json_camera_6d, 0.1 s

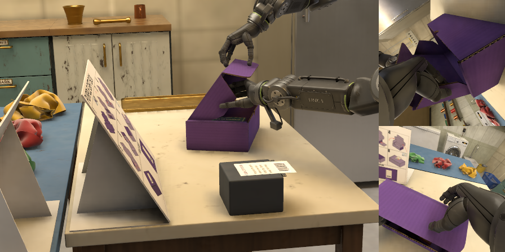R 134 -179 1766, -5 99 -15, -97 -1 23, 54, tips 13 6 105, 18 73 105, 4 72 105, -10 73 102, -23 75 92. L 94 -59 1657, -94 21 28, -22 26 -94, 1, tips 13 -21 104, 17 -34 102, 4 -35 102, -10 -39 102, -23 -40 92. Base. Camera 497, -3 -97 -26
{"right": {"position": [0.134, -0.179, 1.766], "rotation": [-0.221, -0.155, -0.963, -0.974, -0.011, 0.225], "gripper": 0.054, "thumb": [0.013, 0.006, 0.105], "index": [0.018, 0.073, 0.105], "middle": [0.004, 0.072, 0.105], "ring": [-0.010, 0.073, 0.102], "little": [-0.023, 0.075, 0.092]}, "left": {"position": [0.094, -0.059, 1.657], "rotation": [0.265, 0.944, 0.198, -0.221, 0.259, -0.940], "gripper": 0.001, "thumb": [0.013, -0.021, 0.104], "index": [0.017, -0.034, 0.102], "middle": [0.004, -0.035, 0.102], "ring": [-0.010, -0.039, 0.102], "little": [-0.023, -0.040, 0.092]}, "base": [0.000, 0.000, 0.000]}

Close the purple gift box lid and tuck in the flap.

{"right": {"position": [0.134, -0.175, 1.767], "rotation": [-0.220, -0.153, -0.963, -0.974, -0.015, 0.225], "gripper": 0.055, "thumb": [0.012, 0.005, 0.105], "index": [0.018, 0.073, 0.105], "middle": [0.004, 0.073, 0.105], "ring": [-0.010, 0.073, 0.102], "little": [-0.023, 0.074, 0.092]}, "left": {"position": [0.113, -0.047, 1.655], "rotation": [0.266, 0.943, 0.199, -0.221, 0.260, -0.940], "gripper": 0.002, "thumb": [0.014, -0.021, 0.104], "index": [0.018, -0.037, 0.104], "middle": [0.004, -0.037, 0.102], "ring": [-0.010, -0.041, 0.103], "little": [-0.023, -0.044, 0.092]}, "base": [0.000, 0.000, 0.000]}
